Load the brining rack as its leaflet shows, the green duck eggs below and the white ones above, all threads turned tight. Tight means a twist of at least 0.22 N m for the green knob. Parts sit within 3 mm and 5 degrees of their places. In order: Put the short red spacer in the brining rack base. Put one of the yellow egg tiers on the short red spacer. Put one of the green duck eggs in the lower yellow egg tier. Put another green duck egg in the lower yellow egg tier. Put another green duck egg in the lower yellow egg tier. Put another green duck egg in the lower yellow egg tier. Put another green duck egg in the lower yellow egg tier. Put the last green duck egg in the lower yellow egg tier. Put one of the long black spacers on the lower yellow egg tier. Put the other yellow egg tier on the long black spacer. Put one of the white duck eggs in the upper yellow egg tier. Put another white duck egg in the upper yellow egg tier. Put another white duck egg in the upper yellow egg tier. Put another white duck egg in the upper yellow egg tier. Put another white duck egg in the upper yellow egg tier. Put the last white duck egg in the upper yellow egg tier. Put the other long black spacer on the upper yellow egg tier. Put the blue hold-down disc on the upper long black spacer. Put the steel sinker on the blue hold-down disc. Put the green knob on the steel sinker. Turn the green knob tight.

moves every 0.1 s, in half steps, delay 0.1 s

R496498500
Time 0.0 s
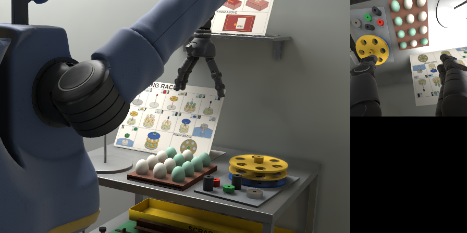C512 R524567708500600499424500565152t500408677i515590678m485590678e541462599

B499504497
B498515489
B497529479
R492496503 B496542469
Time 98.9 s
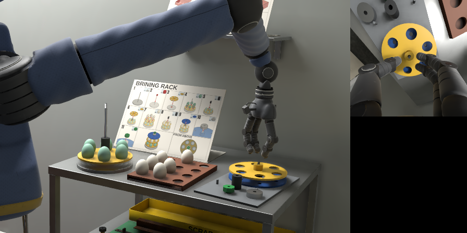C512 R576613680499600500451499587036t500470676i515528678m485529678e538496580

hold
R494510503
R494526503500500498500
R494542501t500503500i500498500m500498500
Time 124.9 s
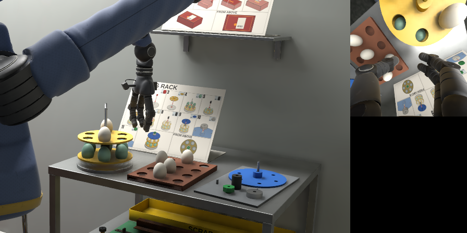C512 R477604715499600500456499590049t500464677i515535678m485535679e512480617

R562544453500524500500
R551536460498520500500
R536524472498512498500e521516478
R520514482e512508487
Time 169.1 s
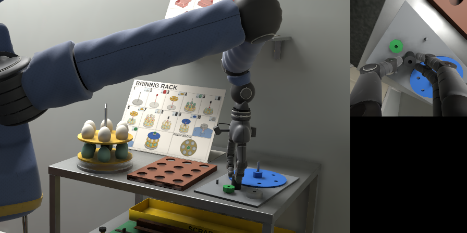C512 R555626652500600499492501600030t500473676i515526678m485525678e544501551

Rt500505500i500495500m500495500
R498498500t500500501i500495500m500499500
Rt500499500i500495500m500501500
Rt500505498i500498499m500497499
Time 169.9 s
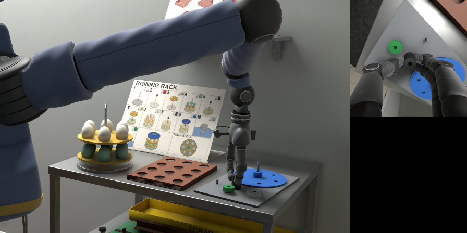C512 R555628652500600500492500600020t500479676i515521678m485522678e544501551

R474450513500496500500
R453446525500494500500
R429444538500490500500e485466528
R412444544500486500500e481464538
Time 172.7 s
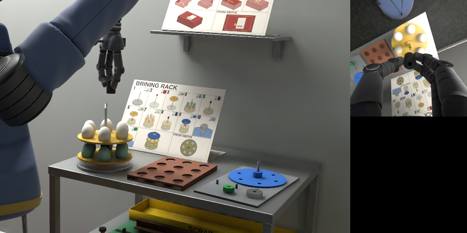C512 R447564709500600499443500582019t500479676i515520677m485522678e494454610

hold
hold
R491506495
R483514490502500498500
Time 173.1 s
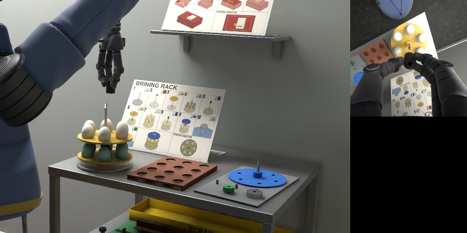C512 R447564709499600500443500582019t500479677i515520677m485522678e494455610

R480526486e510510501
R480536486502500498500e513514506
R487536492502500500500e515520510
R494532499e513520510
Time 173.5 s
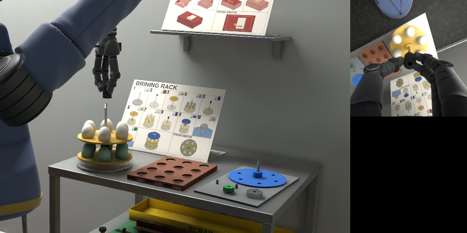C512 R444569706501600502443499582019t500479677i515520677m485522678e496456611

R498528502
R496528500
R496534500
R498546500
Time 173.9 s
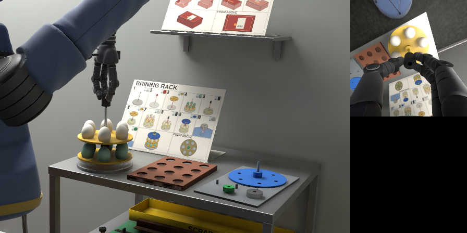C512 R443576706500600502443498582019t500479677i515520677m485522678e498460613

R498562500
R498572502e515540528
R496566502e511534525
R496552500t500510496m500489496
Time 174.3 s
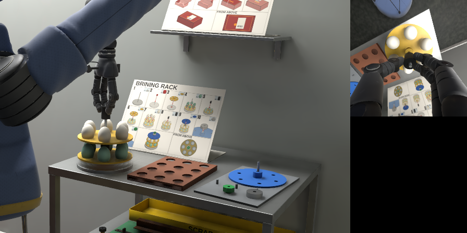C512 R443589706500600502443498582019t500479677i515520677m485522678e501467617

R496532500
R498518500t500508497i500496499m500492498
R498508500t500503499i500498499m500497499
Rt500499500i500501500m500501500
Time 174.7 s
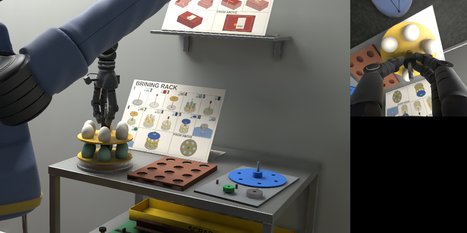C512 R443597706500600502443498582019t500479676i515520677m485521678e502471620

Rt500498500i500502500m500502500
Rt500497500i500503500m500503500
Rt500496500i500504500m500504500
Rt500493500i500507500m500506500
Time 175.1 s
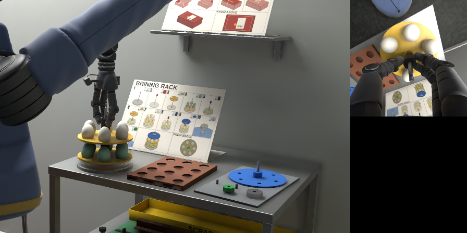C512 R443598706500600502443498582025t500476677i515522678m485524678e503472620

Rm500504500
Ri500504500
Rt500499500
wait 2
R498482500
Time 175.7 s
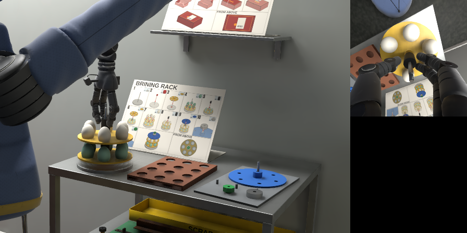C512 R443598706500600502443498582036t500470677i515529678m485529678e503472620

R498466500
R507452507
R522450517
R552460534e493482489
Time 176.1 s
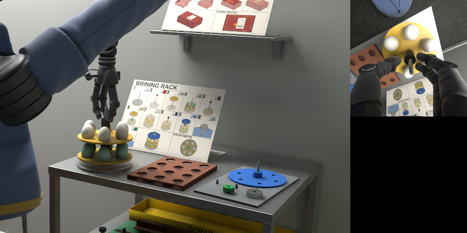C512 R444592706500600502443498582036t500470677i515529678m485529678e502469618

R577478543e499492494
R597492532500502498500
R607504511500504498500
R610510493500504498500
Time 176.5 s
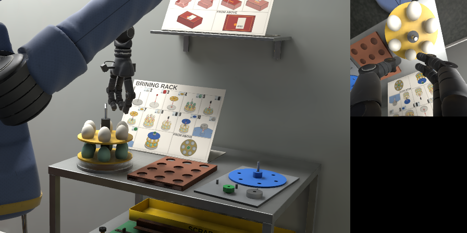C512 R459587714500600502444498583036t500470677i515529678m485529678e502467615

R609514483500504500500e537514462
R608514476500506498500
R606516472500506498500
R604516470500504498500
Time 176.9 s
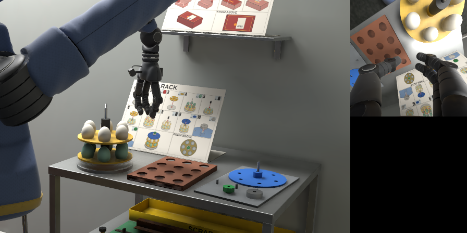C512 R483590711500600502447498585036t500470677i515529678m485529678e510469607

R606516470500504498500e533516462
R606518468498504498500e528514465
R603518466498504498500e528516467
R603518464498506498500e530518465
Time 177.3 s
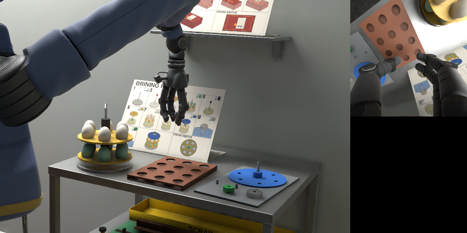C512 R506594704500600501449499586036t500470677i515529678m485529678e518473598

R603520464e530520467
R603520464500504500500e528522471
R603520464500506500500e525522473
R603520464500506498500
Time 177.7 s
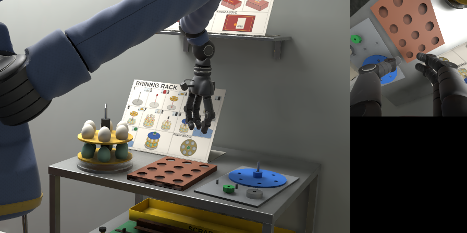C512 R528598697499600501452499588036t500470677i515529678m485529678e524476590

R601522466498504498500
R601528466498504498500e530544483
R601530466500504498500e539558480
R601534464500506498500
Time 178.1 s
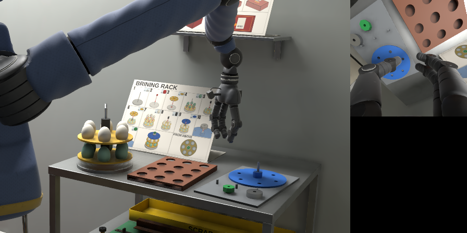C512 R550604689499600500455499589036t500470677i515529678m485529678e529482585

R595538465
R580544471498504498500
R561544479e526560499
R536536488e524556499
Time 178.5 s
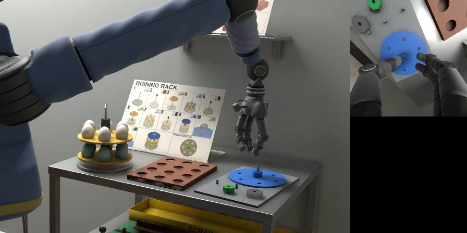C512 R571612682499600500458499591036t500470677i515529678m485529678e535492582

R515526494e514536500
R502512498
hold
hold
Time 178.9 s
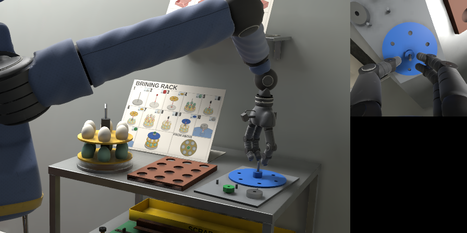C512 R576619680499600500458500591036t500470677i515529678m485529678e539499581

R496510502
R494526501t500502500i500498501m500498500
R494542501t500504499i500498500m500497499
R496548502t500503500i500497500m500496500
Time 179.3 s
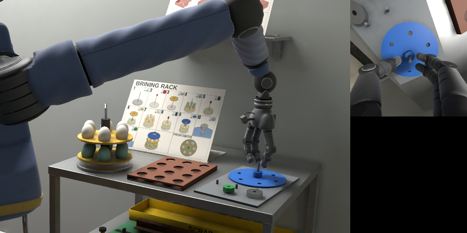C512 R576622680500600500459500591036t500470677i515529678m485529678e539501582

R498540502500502498500t500505500i500495500m500495500
R496524500i500495500m500495500
R496508500t500505500i500495500m500495500
Rt500505500i500495500m500495500
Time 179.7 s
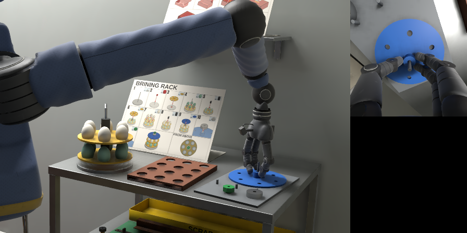C512 R576631680500600500459500591026t500475677i515524678m485524678e541506582

Rt500499500i500495500m500500499
Rt500499500i500495500
Rt500505498i500498499m500495499
Rt500510497i500497498m500493499
Rt500511497i500496498m500492499
Rm500493498
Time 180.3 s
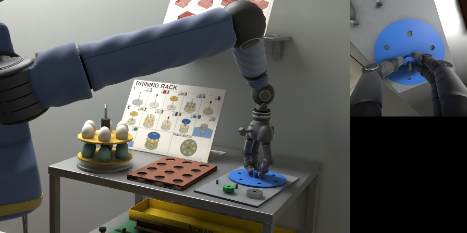C512 R576631680500600500459500591022t500477677i515520678m485522678e541506582

hold
Rt500508497
hold
R498494500
R498482500500498500500e495492507
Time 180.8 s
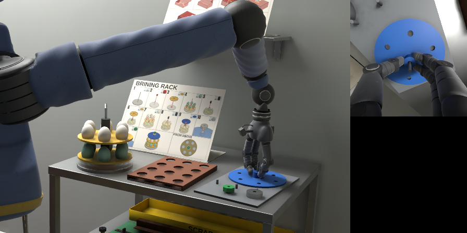C512 R576631680500600500459500591020t500478677i515520678m485522678e541506582

R498464502
R498432502t500509497i500495498m500492497
R496408502i500494498m500491497
R488400503t500510496i500493498m500490497e482452498
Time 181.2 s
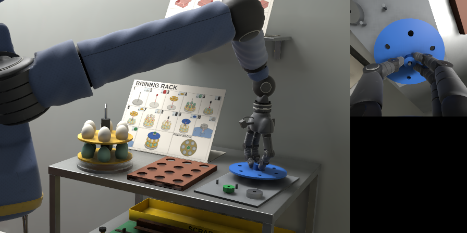C512 R576622681500600500458500591020t500478676i515520678m485522678e540502582

R473408505t500511496e480454502
R446418512500498502500e480456502
R422426515
R407432517498496500500i500493497
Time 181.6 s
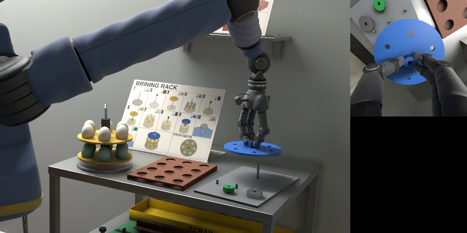C512 R568604682500600501458499591020t500478676i515519678m485522678e535491579

R401436519
R399442520
R399444522500498502500e481470510
R399446522500496502500e466450514
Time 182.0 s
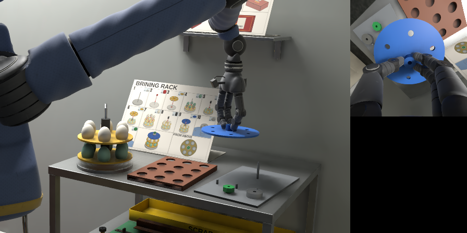C512 R548591686501600500456500590020t500478676i515519677m485522678e531482579

R397446522500496502500e458440517
R395448522500496502500e462450518
R395448520e470466517
R397452520500498502500e476476519
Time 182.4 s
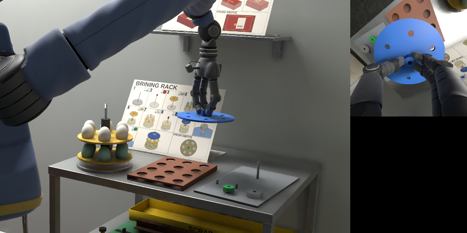C512 R527580690501600500454500589020t500478676i515519677m485522678e523470581

R395454522500496502500e475476521
R393458522e473478525
R391460521500498502500e459464527
R391464521500498500500e448454528
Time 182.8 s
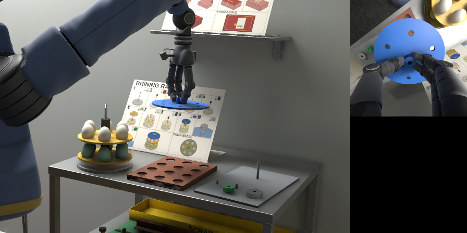C512 R505572694500600500452500588020t500478676i515519677m485522678e517464585

R389468523500496500500e454462531
R387476523500496502500e466480534
R389482523e471490537
R389490523500498502500e473496541
